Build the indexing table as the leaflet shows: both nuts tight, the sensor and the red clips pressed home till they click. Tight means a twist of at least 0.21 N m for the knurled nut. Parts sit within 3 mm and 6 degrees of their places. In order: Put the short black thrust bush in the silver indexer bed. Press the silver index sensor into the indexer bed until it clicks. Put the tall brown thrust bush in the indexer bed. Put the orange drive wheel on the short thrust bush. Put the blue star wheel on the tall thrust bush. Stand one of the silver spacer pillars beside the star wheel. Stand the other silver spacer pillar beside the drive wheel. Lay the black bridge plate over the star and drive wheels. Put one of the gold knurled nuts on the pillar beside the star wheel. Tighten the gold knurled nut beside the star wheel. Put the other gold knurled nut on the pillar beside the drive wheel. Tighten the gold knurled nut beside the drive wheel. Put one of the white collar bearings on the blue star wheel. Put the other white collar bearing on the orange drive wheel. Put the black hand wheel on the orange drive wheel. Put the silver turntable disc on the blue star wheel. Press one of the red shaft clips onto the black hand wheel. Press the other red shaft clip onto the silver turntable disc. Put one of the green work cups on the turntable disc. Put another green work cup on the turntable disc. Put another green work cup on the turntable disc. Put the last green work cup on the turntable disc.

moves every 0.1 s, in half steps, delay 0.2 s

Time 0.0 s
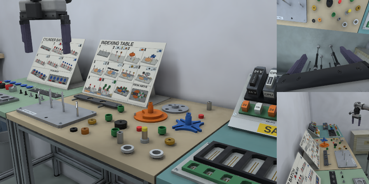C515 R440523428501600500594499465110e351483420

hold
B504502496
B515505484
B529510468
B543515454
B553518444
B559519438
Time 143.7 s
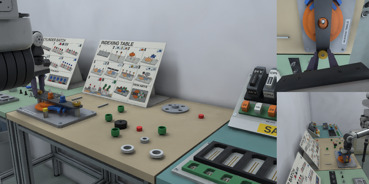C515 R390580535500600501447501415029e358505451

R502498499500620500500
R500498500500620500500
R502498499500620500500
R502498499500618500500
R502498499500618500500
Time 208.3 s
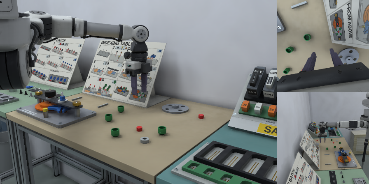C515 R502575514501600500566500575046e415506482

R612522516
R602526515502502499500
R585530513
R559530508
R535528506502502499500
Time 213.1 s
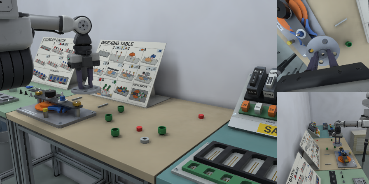C515 R445565502501600501585499553029e368500459

R415498519500508500500
R443510513499508503500
R470516507
R489512504
hold
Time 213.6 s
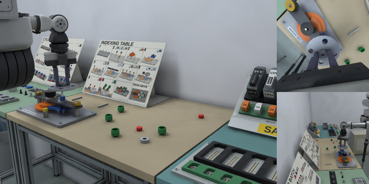C515 R425565507501600500588499547029e356502448

R500500500
hold
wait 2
R499500498
R499504498
R500510500
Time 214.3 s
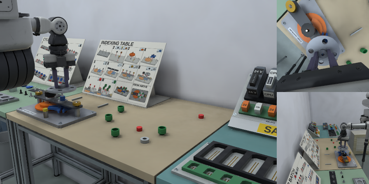C515 R424566508500600500588499547029e356503447

R500512500
R500510500
R500510500
R500510500
R500510500
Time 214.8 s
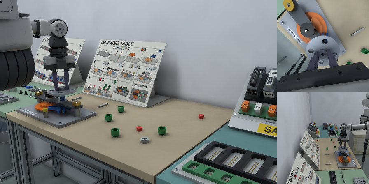C515 R424569507500600500588500547029e356504448

R500510500499500498500
R500510500
R500512500
R500512500
R500510500
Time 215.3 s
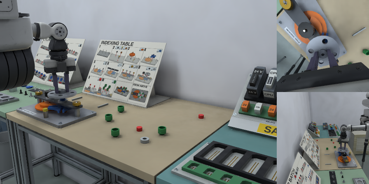C515 R424572507501600500588499547029e356506448

R500510500
R500510500
R500510500
R500508500
hold
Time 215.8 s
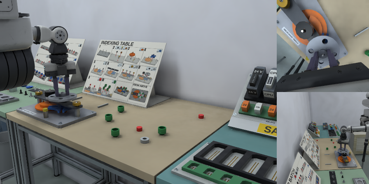C515 R424575507501600500589499547029e355507448

hold
R500502500500500500510
hold
hold
hold
hold
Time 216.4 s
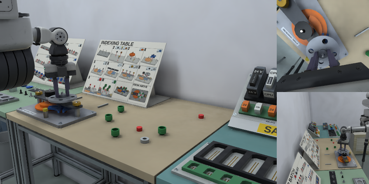C515 R424576507501600500589499547033e355508448

hold
R500496500
R500480500
R504462495
R527454478
R557458458500500500497
R582478441
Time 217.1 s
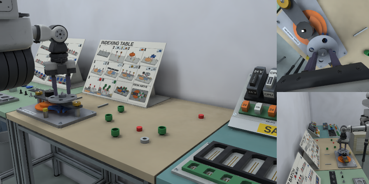C515 R424572507501600500588499547039e355506448

R592496436
R602510441
R608514452500500500500
R613516465
R616516475
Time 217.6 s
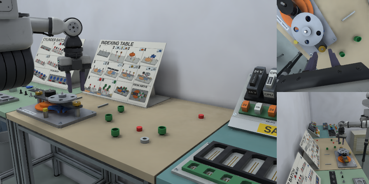C515 R441567495501600500588499547036e362501454

R617516484
R618514490
R621514495501498497500
R620516498
R620516502
